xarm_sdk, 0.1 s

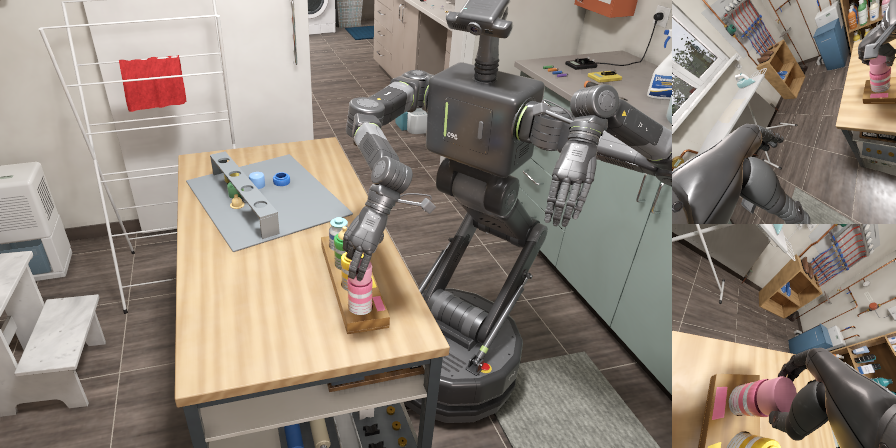R 638 96 157, 8 -22 -97, 94 35 -1, 44, tips 13 17 124, 23 75 125, 7 76 125, -10 43 56, -22 42 51. L 350 396 317, 0 0 -100, -97 -25 0, 96, tips 15 12 123, 21 -106 124, 4 -106 125, -13 -107 122, -28 -104 102. Base. Camera 1399 759 950, -60 -58 -55, -69 72 -2
right.set_servo_cartesian([638.0, 96.4, 157.2, -179.7, 13.4, 110.4])
right.set_gripper_position(389)
right.move_thumb(12.7, 16.6, 124.1)
right.move_index(23.4, 75.4, 125.3)
right.move_middle(6.7, 75.7, 125.2)
right.move_ring(-10.3, 43.2, 55.6)
right.move_little(-21.9, 41.6, 50.8)
left.set_servo_cartesian([349.7, 396.4, 316.5, -179.9, -0.1, -75.8])
left.set_gripper_position(850)
left.move_thumb(15.1, 12.0, 123.1)
left.move_index(21.1, -105.7, 124.2)
left.move_middle(4.0, -106.2, 125.3)
left.move_ring(-12.5, -106.9, 121.5)
left.move_little(-28.1, -104.4, 102.2)
base.move(0.0, 0.0, 0.0)

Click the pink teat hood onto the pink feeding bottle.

right.set_servo_cartesian([638.0, 96.0, 174.2, -179.2, 13.3, 110.5])
right.set_gripper_position(258)
right.move_thumb(18.6, 65.6, 103.3)
right.move_index(20.4, 47.7, 117.2)
right.move_middle(5.2, 50.6, 116.1)
right.move_ring(-10.5, 43.5, 55.3)
right.move_little(-21.3, 41.1, 51.4)
left.set_servo_cartesian([350.6, 396.6, 316.3, -179.9, -0.1, -75.8])
base.move(0.1, 0.2, 0.0)
